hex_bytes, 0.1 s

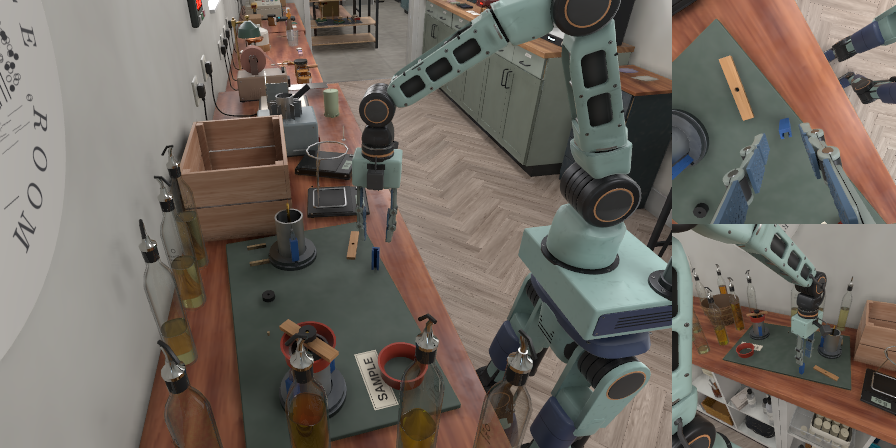R 68 578 836, 0 100 -1, 99 0 -17, 43. Base. Camera 691, -2 56 83, 100 3 0

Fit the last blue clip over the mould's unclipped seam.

7FF80182C800800800B04800800800
